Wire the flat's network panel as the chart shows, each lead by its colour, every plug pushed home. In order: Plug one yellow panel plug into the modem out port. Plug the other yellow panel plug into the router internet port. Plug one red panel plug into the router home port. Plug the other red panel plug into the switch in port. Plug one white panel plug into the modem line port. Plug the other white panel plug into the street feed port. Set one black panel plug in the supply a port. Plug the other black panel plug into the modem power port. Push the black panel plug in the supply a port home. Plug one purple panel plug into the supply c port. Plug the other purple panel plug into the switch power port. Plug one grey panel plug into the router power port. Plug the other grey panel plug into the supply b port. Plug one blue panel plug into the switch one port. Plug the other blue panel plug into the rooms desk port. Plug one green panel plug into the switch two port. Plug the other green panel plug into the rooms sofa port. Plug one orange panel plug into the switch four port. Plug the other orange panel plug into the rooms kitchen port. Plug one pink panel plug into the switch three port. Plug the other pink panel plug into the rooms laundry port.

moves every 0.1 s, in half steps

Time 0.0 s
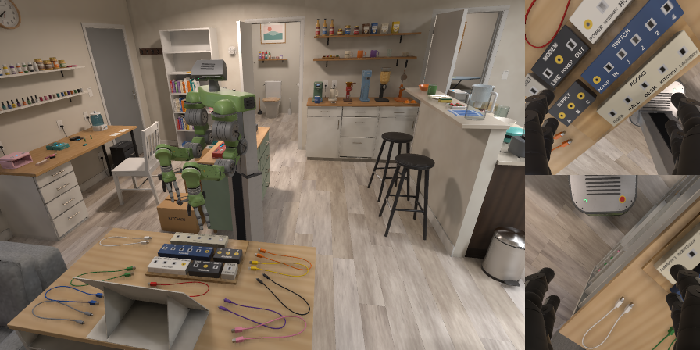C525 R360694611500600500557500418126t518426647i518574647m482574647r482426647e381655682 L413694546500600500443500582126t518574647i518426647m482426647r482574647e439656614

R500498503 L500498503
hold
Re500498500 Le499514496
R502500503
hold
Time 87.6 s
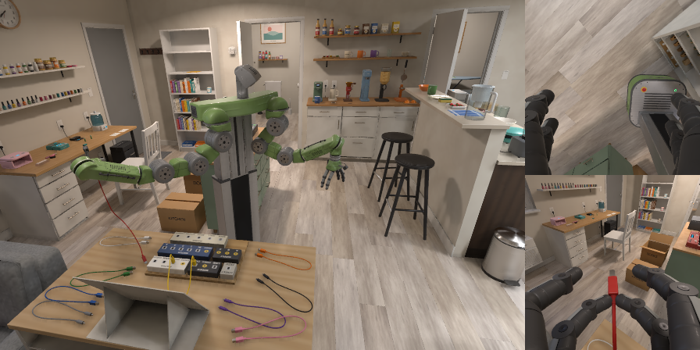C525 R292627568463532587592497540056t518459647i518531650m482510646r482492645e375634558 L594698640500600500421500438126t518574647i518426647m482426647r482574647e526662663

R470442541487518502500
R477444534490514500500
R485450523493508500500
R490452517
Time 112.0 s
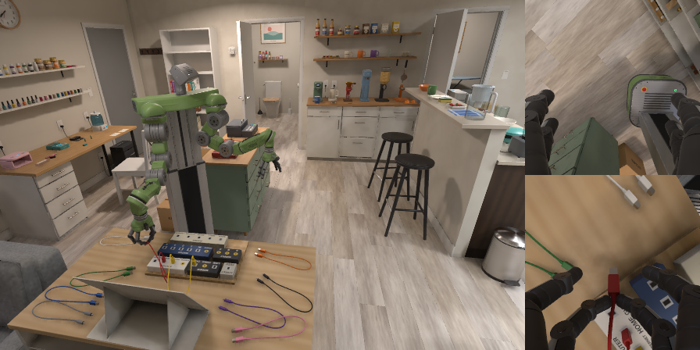C525 R346712537488599511568500574067t518459647i518541647m482511646r482492644e347664604 L500698682500600500421500438126t518574647i518426647m482426647r482574647e432662705

R527390520463468462500
R547402521463466462500
R567418518465464461500e494492563
R588438516469464463500
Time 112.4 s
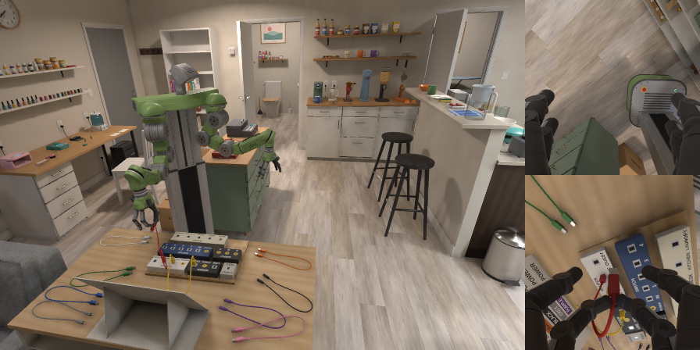C525 R357693540515598486548505587067t518459647i518541647m482511646r482492644e344663619 L501698682500600500421500438126t518574647i518426647m482426647r482574647e432662705

R605458513476464466500
R616480511483468470500
R618498504490472475500
R618518499496474478500
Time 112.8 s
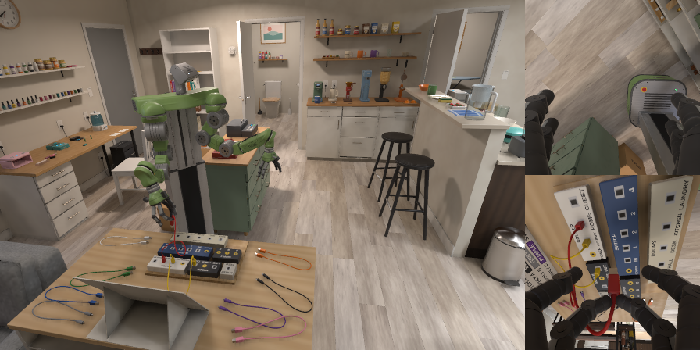C525 R381690542536591481530508595067t518459647i518541647m482511646r482492644e346665623 L501698682500600500421500438126t518574647i518426647m482426647r482574647e432662705

R614538497502476479500
R600562495508478480500
R580584495509482481500
R549596497505488487500
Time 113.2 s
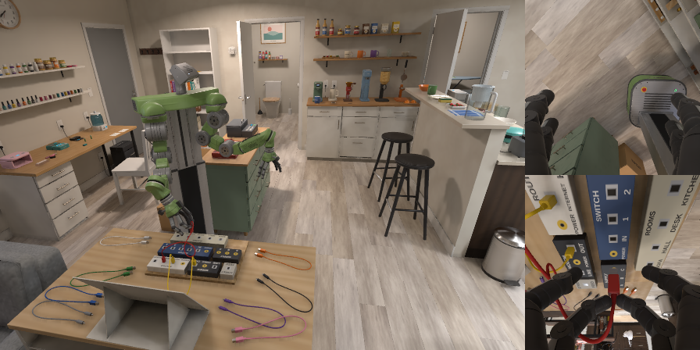C525 R401704541549587492516500599067t518459647i518541647m482511646r482492644e350669618 L501698682500600500421500438126t518574647i518426647m482426647r482574647e432662705

R523596498
R506584501
R500570503
R498552501
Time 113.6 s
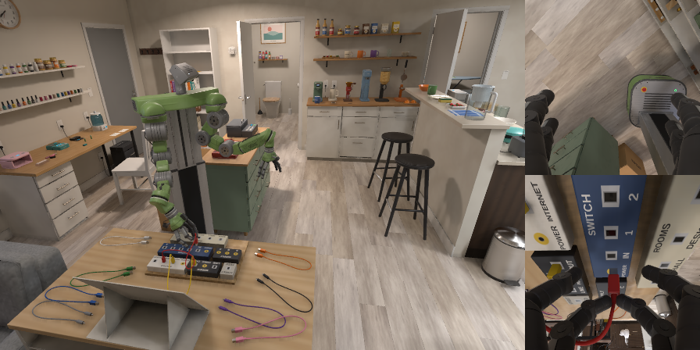C525 R402720541551586493515500599067t518459647i518541647m482511646r482492644e350675619 L501698682500600500421500438126t518574647i518426647m482426647r482574647e432662705

R500536500
R500518500
R498506501
hold
hold
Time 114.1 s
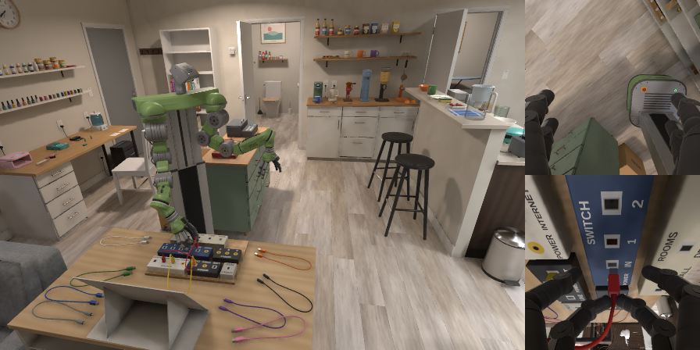C525 R402723541551586492515500599067t518459647i518541647m482511646r482492644e350677620 L501698682500600500421500438126t518574647i518426647m482426647r482574647e432662705

R498502501
R499504498500500503500
R499508498
R498510501
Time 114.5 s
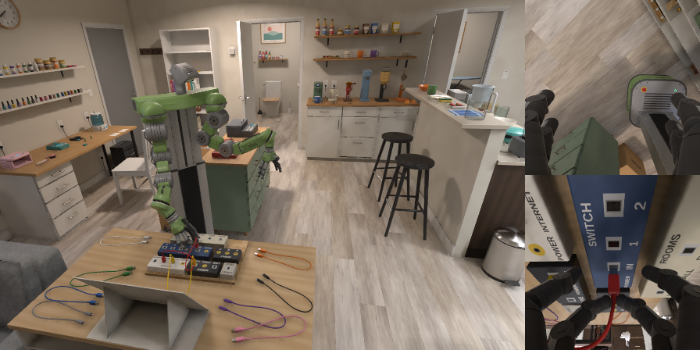C525 R402725540550587492515500599067t518459647i518541647m482511646r482492644e350677619 L501698682500600500421500438126t518574647i518426647m482426647r482574647e432662705

R500510503
R500506503
R498506501
R498508501
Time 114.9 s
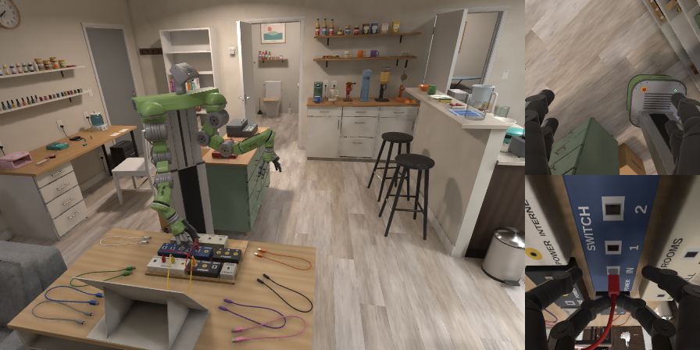C525 R402727541550586492515500599067t518459647i518541647m482511646r482492644e350678620 L501698682500600500421500438126t518574647i518426647m482426647r482574647e432662705

R498510501
R498510501
hold
R498508504
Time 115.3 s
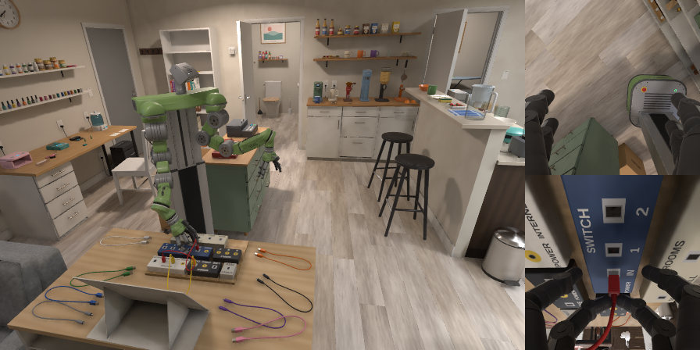C525 R402728540550586492515500599067t518459647i518541647m482511646r482492644e350678619 L501698682500600500421500438126t518574647i518426647m482426647r482574647e432662705

hold
hold
hold
hold
R498506501
